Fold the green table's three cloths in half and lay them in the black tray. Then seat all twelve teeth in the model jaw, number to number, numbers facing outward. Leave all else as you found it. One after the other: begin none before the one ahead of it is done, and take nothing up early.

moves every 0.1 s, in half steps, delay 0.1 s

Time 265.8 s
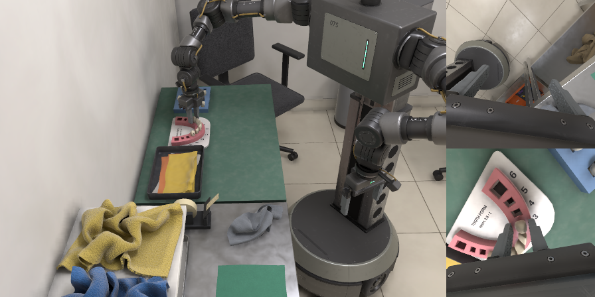C538 R458760627500600500562500579028e483661674 L591737473500600500411500455108e632641438

R500462500
R502460501
R502474501
hold
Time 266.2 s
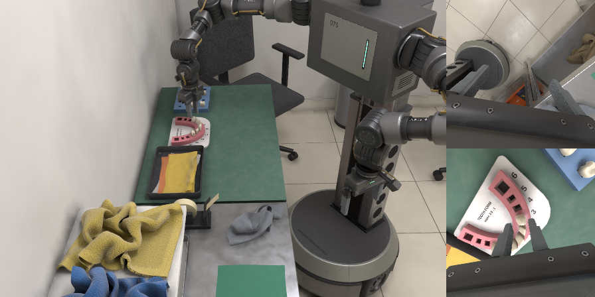C538 R458752627500600500562500579028e483658676 L591737473500600500411500455108e632641438

R500500500
hold
R499500502
R498500508502510501500
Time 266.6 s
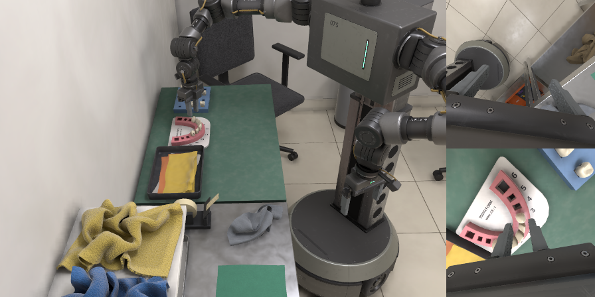C538 R458752627500600500562500579028e483658676 L591737473500600500411500455108e632641438

R498500519502520501500
R493500537500524500500
R488500554500526500500
R484500570500526500500
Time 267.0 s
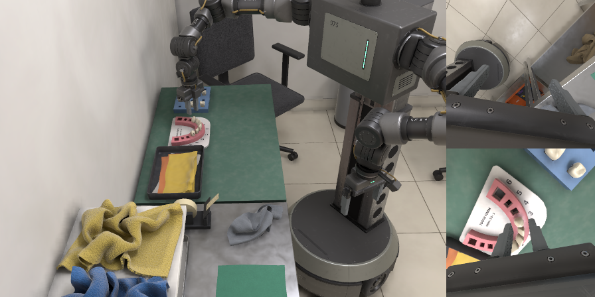C538 R456752633500600501572499569028e485658680 L591737473500600500411500455108e632641438

R484498581499526502503
R481498591499524502500
R478500596500524500500
R478500602500526500500
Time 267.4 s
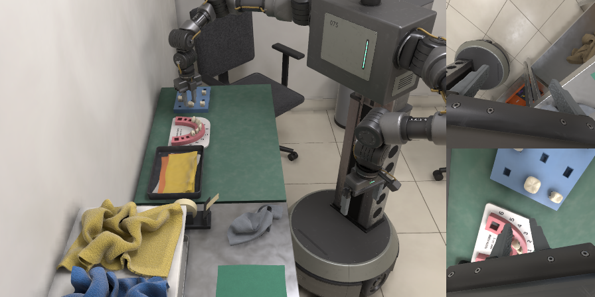C538 R452752650500600500584500555031e491657691 L591737473500600500411500455108e632641438

R476500606500526500500
R478498607500526500500
R479500605500526500500
R479500599500524500500
